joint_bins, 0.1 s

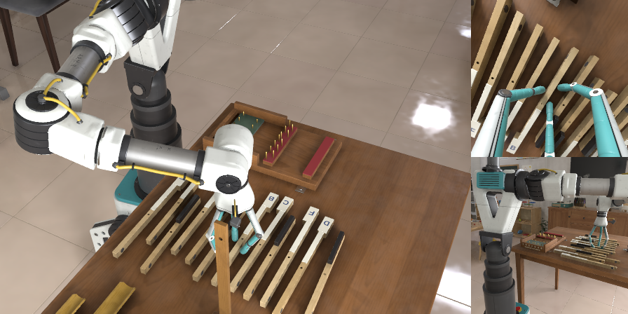R joints 125 88 -130 103 -92 77 23, 435 -470 757, 0 0 -100, -99 15 0, 35, tips 0 -17 200, 23 14 200, -23 14 200. Torso joints 244. Base. Camera 728 -1265 1764, -26 71 -66, 94 33 -2

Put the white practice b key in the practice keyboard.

128 128 128 128 128 128 128 47 128 132 128 128 128 128 128 128 128 128 128 128 128
